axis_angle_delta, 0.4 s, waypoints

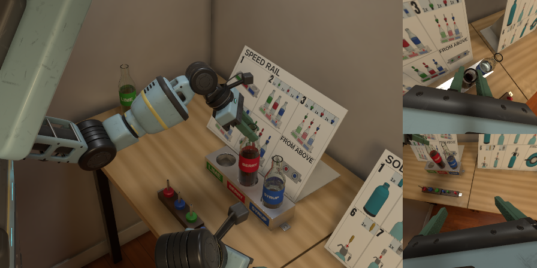R 443 -50 1071, 50 42 -76, 65 -76 0, 110. L 645 361 984, 60 -26 -76, -41 -91 0, 27. Base. Camera 247 -536 1794, 21 74 -64, 96 -28 0

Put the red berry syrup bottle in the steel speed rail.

right position: 0.0 0.0 0.0
left position: 0.0 0.0 -0.7; rotation: -0.51 0.86 -0.10 0.1; gripper: 0.0
base: 0.0 0.0 0.0
